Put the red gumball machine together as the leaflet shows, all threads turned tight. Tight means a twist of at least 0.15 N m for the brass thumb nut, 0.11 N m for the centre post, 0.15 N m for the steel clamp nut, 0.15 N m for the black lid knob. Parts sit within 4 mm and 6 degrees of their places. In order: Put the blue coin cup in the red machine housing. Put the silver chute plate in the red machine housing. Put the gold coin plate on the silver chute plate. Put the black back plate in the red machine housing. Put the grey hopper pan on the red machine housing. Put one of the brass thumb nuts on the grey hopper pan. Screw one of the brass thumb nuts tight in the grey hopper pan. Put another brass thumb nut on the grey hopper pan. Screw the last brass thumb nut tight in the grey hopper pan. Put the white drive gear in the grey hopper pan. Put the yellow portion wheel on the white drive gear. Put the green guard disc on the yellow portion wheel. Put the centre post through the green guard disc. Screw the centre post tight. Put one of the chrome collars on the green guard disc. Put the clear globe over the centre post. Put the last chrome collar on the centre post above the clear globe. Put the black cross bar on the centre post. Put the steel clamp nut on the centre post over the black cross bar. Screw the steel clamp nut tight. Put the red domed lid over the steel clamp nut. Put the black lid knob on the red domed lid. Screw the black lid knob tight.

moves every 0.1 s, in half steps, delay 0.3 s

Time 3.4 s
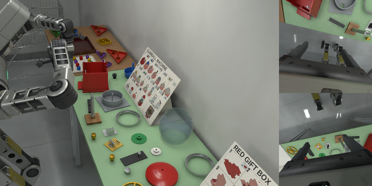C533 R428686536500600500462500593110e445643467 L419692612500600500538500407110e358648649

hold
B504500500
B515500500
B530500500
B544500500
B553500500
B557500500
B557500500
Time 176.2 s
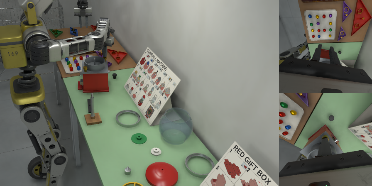C533 R461712681501600499600499492000e456655610 L422682726500600500599500512026e352639736

R500500502498382500500
R500500500498382502500
R500500500500382502500
R500500500500384500500
R500500500500384500500
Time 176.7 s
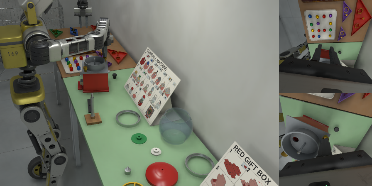C533 R461711681501600500551500586000e456654610 L422682726500600500599500512026e352639736

R500500500498382500500
R500500500498382500500
R500500500500382500500
R500502500500382500500
R500504500498390500500
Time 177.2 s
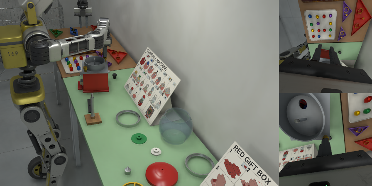C533 R461711681500600500446500584000e456654610 L422682726500600500599500512026e352639736

R500506500498432500500
R500508500500484500500
R500506500502542500500
R500506500500584500500
R500506500500604500500e498512502
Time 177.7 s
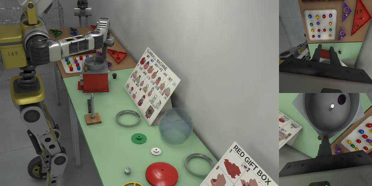C533 R461712682500600500404500526000e456654610 L422682726500600500599500512026e352639736

R500506500500608500500
R500506500500608500500
R500506500500608500500
R500506500502608500500
R500506500502608500500
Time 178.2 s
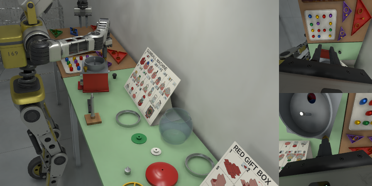C533 R461712682500600500460500592000e456655610 L422682726500600500599500512026e352639736

R500506500500608500500
R500506500500608500500
R500506500500608500500
R502506502502608500500
R502506502502608498500
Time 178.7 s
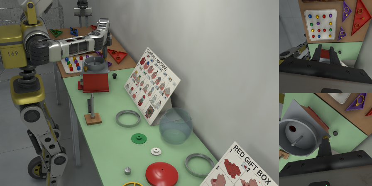C533 R461712681500600500556500583000e456655610 L422682726500600500599500512026e352639736

R502504502500602498500
R500500502500564500500
R500496502
hold
hold
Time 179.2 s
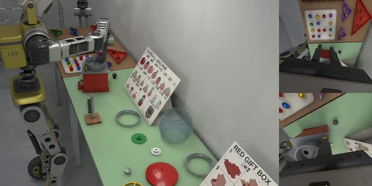C533 R461712681501600500599499511000e456656610 L422682726500600500599500512026e352639736

hold
hold
R500500500500500500532
hold
hold
hold
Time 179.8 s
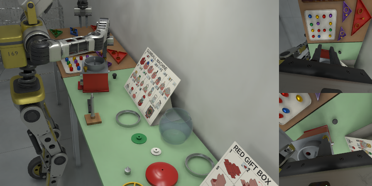C533 R461712681501600500600499510002e456655609 L422682726500600500599500512026e352639736

R500504500
R500514500
R500520500
R500518500
R500514500
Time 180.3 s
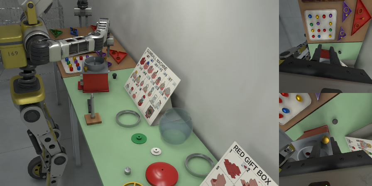C533 R461713681501600500600499510032e456656609 L422682726500600500599500512026e352639736

R500510500
R500506500
hold
hold
hold
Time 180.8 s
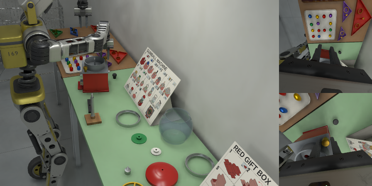C533 R461717681501600500600499510032e456658610 L422682726500600500599500512026e352639736

R500500500500500500468
hold
hold
hold
R500500500500520500500
R500500500500558500500
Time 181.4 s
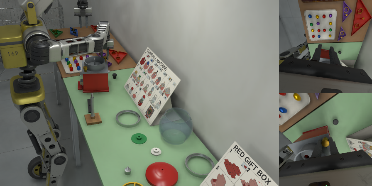C533 R461717681501600500600499510023e456658610 L422682726500600500599500512026e352639736

R500500500500582500500
R500500500502590500500
R500500500502592500500e500510502
R500500500500592500500
R500500500500594500500
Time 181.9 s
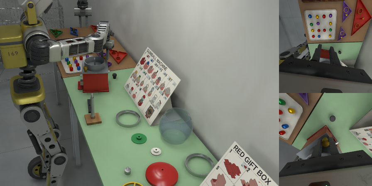C533 R461717681501600500591499459024e456658609 L422682726500600500599500512026e352639736

R500500500500594500500
R502500500500572500500
R502500500500536500500
hold
hold
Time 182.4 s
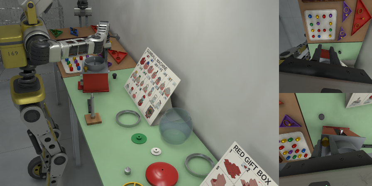C533 R461717681500600500534500406023e455660610 L422682726500600500599500512026e352639736

R500500500500502498510
R500500500500500498508
R500500500500500500500
hold
R500498500
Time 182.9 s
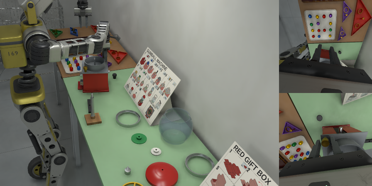C533 R461717681501600500530499405031e455660610 L422682726500600500599500512026e352639736

R500484500
R500468500
R500464500
R498468500
R500480500
R500494500
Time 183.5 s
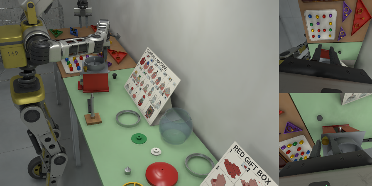C533 R461712681501600500530500405031e456657609 L422682726500600500599500512026e352639736

hold
hold
hold
R504488491500502500517
R510476478500506500500
R523480451498512500500
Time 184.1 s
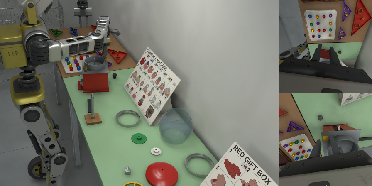C533 R461709681501600500530500405031e456656610 L422682726500600500599500512026e352639736

R536492426498520498500
R543498410498524498500
R544498404496526499500
R544496402496526499500
R546498401496526499500
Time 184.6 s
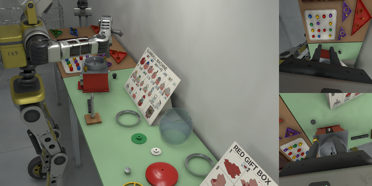C533 R468705666502600499516498401048e466655595 L422682726500600500599500512026e352639736

R546498401496526499500
R546498401498526498500
R546498403498524498500
R546498403496524499500
R546498401495526497500
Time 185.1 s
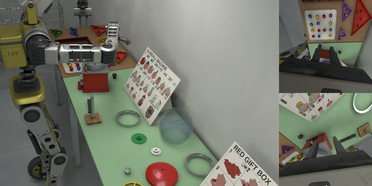C533 R481704639503600495491496401048e474655570 L422682726500600500599500512026e352639736

R546498401497526496500
R546496401497526496500
R544496404495526497500
R544498404497526496500
R546498403497526496500
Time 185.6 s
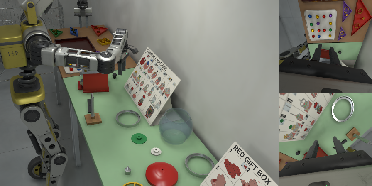C533 R493704612504600492467494406048e474655546 L422682726500600500599500512026e352639736

R546498401497524496500
R546498401497524496500
R546498403497526496500
R546496403497526495500
R546496403497526495500
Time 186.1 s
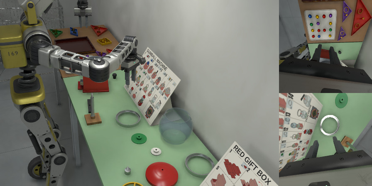C533 R506703585505599489445493417048e468654528 L422682726500600500599500512026e352639736

R546498401497526496500
R546498401497526495500
R544498404499524494500
R544496404499524494500
R546496403497526495500
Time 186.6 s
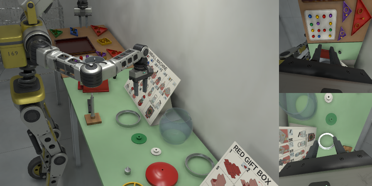C533 R519702558506599485426494433048e462653517 L422682726500600500599500512026e352639736

R545498406497526495500
R543498410497524495500
R537498419499520494500
R532498433499516494500
R524498448497512496500
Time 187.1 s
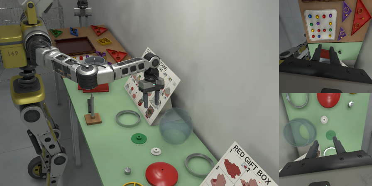C533 R531702531506598482412497453048e461653515 L422682726500600500599500512026e352639736

R519498464497510496500
R511498482
hold
R500500500
hold
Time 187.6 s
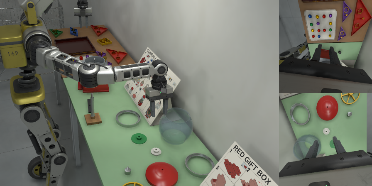C533 R537701519507598481407500463048e462652517 L422682726500600500599500512026e352639736

hold
R500506500e500502500 L500506500e500506500
R500518500e500514500 L500518500e500518500
R500532500e500530500 L500532500e500532500
R500542500e500540500 L500542500e500540500
R500552500e500544500 L500552500e498544500
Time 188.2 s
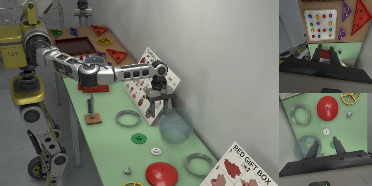C533 R537703519508598480407500463048e462653517 L422684726500600500599500512026e352640736

R500546500e500542500 L500548500e498542500
R500540500e500538500 L500540500e500538500
R500534500e500536500 L500534500e500536500
R500536500e500538500 L500536500e500538500
R500540500e500540500 L500538500e500540500
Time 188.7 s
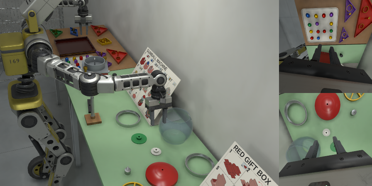C533 R537715519508598480407500463048e462665517 L422696726500600500599500513026e351652736

R500540500e500540500 L500540500e500540500
R500538500e500538500 L500540500e500538500
R500534500e500536500 L500536500e500536500
R500536500e500536500 L500536500e500536500
R500536500e500536500 L500534500e500536500
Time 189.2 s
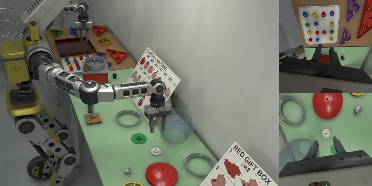C533 R537726519508598480407500463048e462675517 L422707726500600500599500512026e351662736

R500536500e500536500 L500534500e500536500
R500536500e500536500 L500536500e500536500
R500530500e500534500 L500530500e500534500
R500520500e500528500 L500520500e502530500
hold
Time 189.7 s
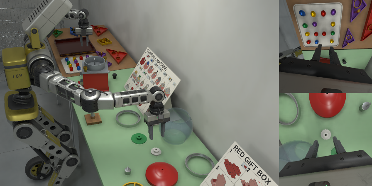C533 R537736519508598480407500463048e462685517 L422717726500600500599500512026e351672736

hold
hold
hold
hold
R500514500
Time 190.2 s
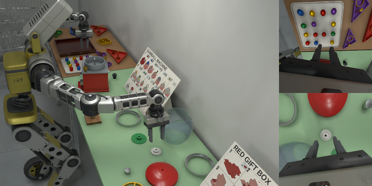C533 R537738519508598480407500463048e462689517 L422719726500600500599500512026e352676736

R500524500502502500500
R500524500
R500518500
R500510500
R500504500
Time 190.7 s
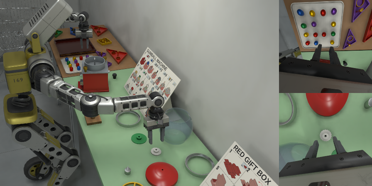C533 R537742519508598481407500464048e462690517 L422719726500600500599500512026e352676736

hold
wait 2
R502516500
R502532498498498500500
R503538495
R503536493
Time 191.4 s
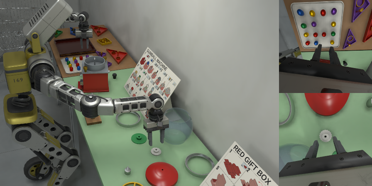C533 R537744519508598481407500464048e462691517 L422719726500600500599500512026e352676736

R501530494
R501522496
R502510498
hold
hold
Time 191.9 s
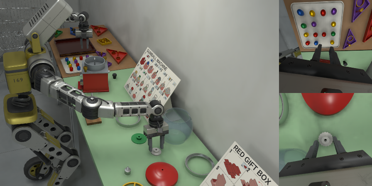C533 R538753517508598480407500463048e462694518 L422719726500600500599500512026e352676736

R500500500500500500460
R500500500500500500460
R500500500500500500460
R500502500500500500490
R500502500500500500490
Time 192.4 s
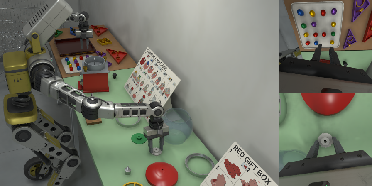C533 R538754517508598480407500463024e462694518 L422719726500600500599500512026e352676736

R500502500500500500490
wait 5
R500482500
R500458500
R498430502
R494414511500494502500
R477422537501476506500
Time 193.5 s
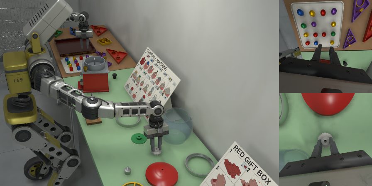C533 R538749517508598480407500463024e462693517 L422719726500600500599500512026e352676736

R460440565502456512500
R449460581503444514500
R444472590503440514500
R441476593503438514500
R441476595505438515500
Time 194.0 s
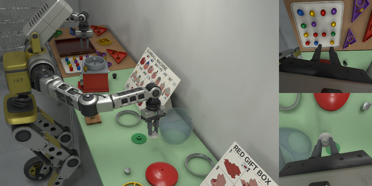C533 R530731530507598484422495438024e460687514 L422719726500600500599500512026e352676736

R441478595505438513500
R443478595505438513500
R443476595506438511500e511490516
R443476595508438511500e517488523
R443478593508438509500e517490525
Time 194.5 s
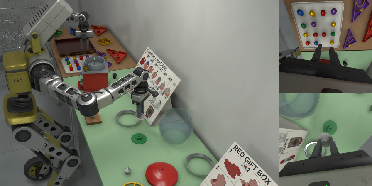C533 R514724555503599489470490405024e460686514 L422719726500600500599500512026e352676736

R443478593508438509500e518482529
R443476593506438509500e522476538
R443474593507438507500e520468541
R443476593509438506500e521472547
R443476593509438504500e522480551
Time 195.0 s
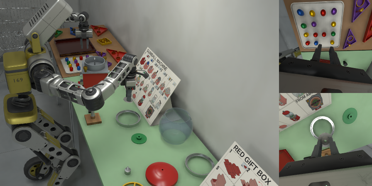C533 R498718581499600496530496405024e465682522 L422720726500600500599500512026e352676736

R445476592509438504500
R445476592509440504500e518476560
R443476593511440502500e514470562
R443474591511438502500e513478567
R443476591511438502500e512486573
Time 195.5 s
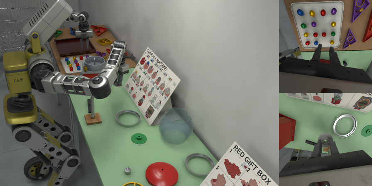C533 R483711606495600502578505438024e471675537 L422720726500600500599500512026e352676736

R445476592512440500500
R443476593512440500500
R443476593512440500500
R445476592514438497500
R444476590514438497500
